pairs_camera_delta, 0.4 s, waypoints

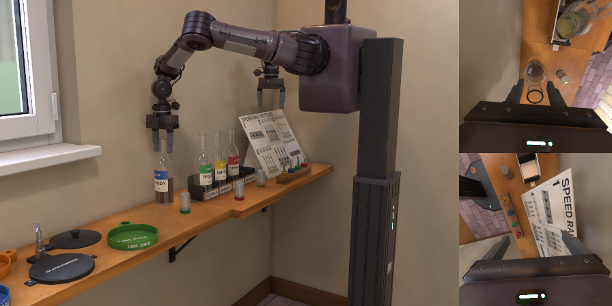R 182 -211 2015, 0 98 19, -73 -13 67, 110. L -232 -15 1595, 0 98 19, 86 10 -51, 48. Base. Camera 496, 0 -98 -19

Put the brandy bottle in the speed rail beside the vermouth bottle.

R: position x=+0 y=+0 z=+0 rotation rx=-0.1 ry=+0.0 rz=+0.0 | L: position x=+0 y=+1 z=+0 rotation rx=-0.1 ry=+0.0 rz=+0.0 grip=-40 | base forward=+0 left=+0 turn_left=+0.0
